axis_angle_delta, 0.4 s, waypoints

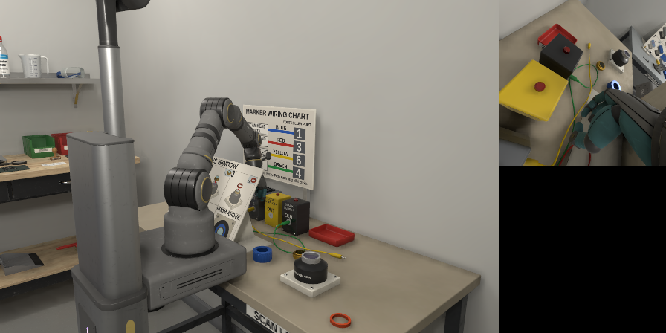R 473 204 113, 10 30 -95, -30 -90 -32, 6, tips 15 26 90, 15 53 92, 5 36 62. Base. Camera -445 -854 531, 62 75 -21, 77 -64 0

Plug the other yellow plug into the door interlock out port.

position: 0.6 -17.3 -0.4; rotation: -0.31 0.25 -0.92 25.9; gripper: 0.6; thumb: 0.0 0.0 0.0; index: 0.0 0.0 0.0; middle: 0.0 0.0 0.1
base: 0.0 0.0 0.0
